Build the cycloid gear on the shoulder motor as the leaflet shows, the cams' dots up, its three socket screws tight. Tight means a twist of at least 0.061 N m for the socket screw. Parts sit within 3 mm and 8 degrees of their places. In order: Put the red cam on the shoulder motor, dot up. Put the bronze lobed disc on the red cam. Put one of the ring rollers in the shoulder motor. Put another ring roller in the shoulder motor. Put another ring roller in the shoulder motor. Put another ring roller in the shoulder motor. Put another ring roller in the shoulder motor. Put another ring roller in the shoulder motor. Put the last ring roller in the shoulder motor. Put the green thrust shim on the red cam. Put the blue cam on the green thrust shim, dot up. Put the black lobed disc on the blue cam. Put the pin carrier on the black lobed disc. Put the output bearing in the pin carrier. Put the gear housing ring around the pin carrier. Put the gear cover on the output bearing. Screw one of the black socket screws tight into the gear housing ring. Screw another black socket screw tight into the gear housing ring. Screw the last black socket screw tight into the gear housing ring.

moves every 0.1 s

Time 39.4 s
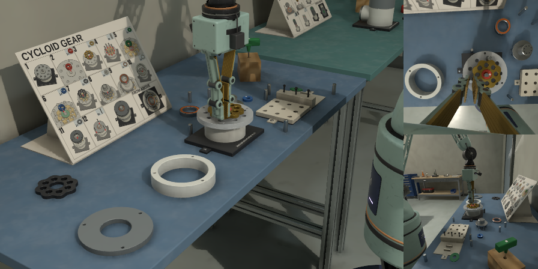C526 R512634569500600500569500573010e577451564

R500501500500500500508
hold
hold
R500499501
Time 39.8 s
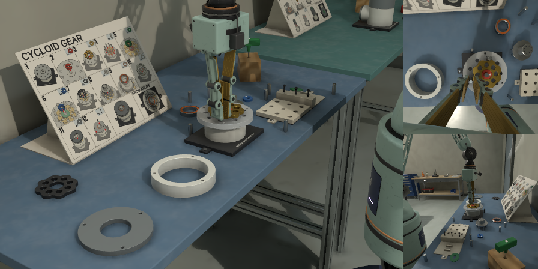C526 R512634569500600500569500573018e577451564

R500490502
R498480506500500500511
R493477523
R487483542
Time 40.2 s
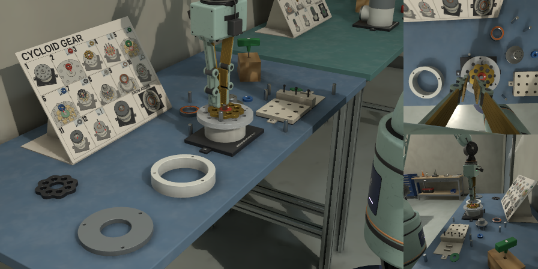C526 R510626576500600500568500573024e583449565

R483495556
R482506562
R481511565
R481511565
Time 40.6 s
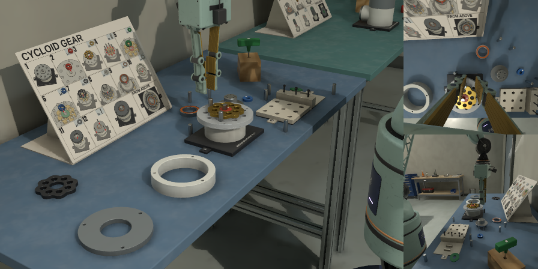C526 R502628602500600497568502573029e576453578

R481510565
R481511565
R482511564
R483513561
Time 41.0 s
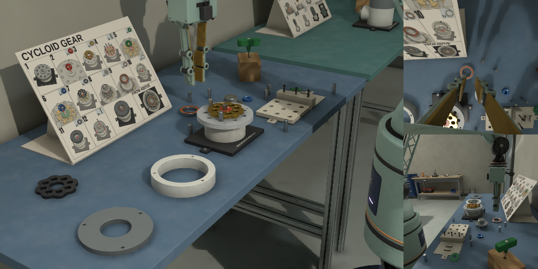C526 R494633630501600497568502573029e567461594

R485516552
R489521539
R494521523
R497518510
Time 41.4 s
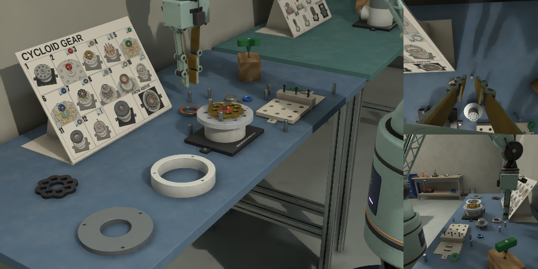C526 R490641644501600498568501573029e559469606

R499510503
hold
hold
hold
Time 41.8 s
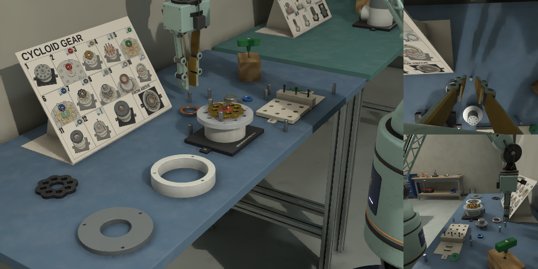C526 R490642645500600500569500573029e558470606

R501509499
R503518498
R502520499
R501514500500500500470
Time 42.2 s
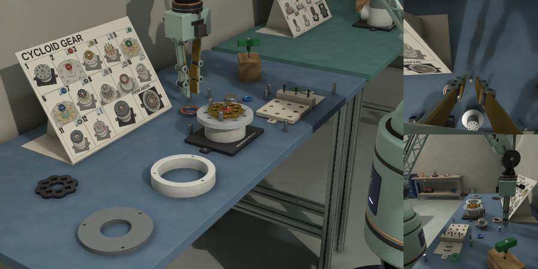C526 R491649644500600500568500573029e555472607

R500507500
hold
hold
R500500500
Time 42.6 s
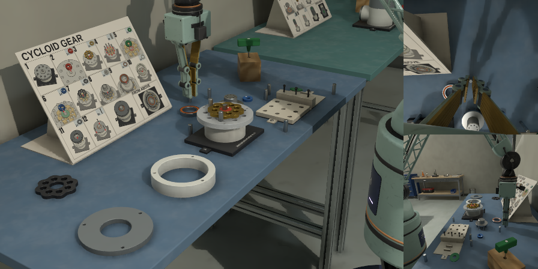C526 R491650644500600500568500573011e554473608

hold
R500498499
R500490497
R502480492
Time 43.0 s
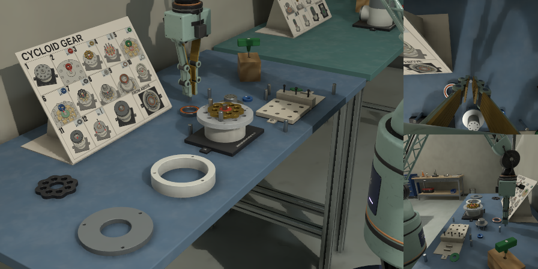C526 R491647643500600500568500573010e555472607

R505474475
R508473457
R510473445
R512475440
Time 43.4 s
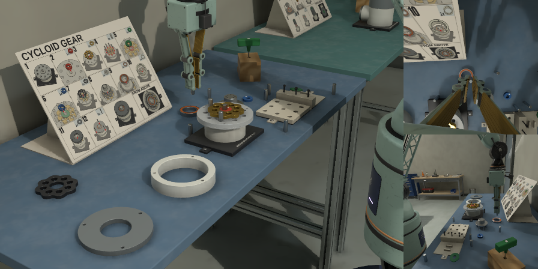C526 R494635624499600502569499573010e564462594

R512476439
R512476440
R512476440
R511479441
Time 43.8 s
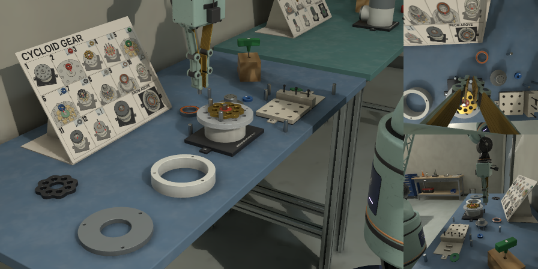C526 R500625597499600503569499573010e575453577

R510489449
R507500460
R504511475
R502514489
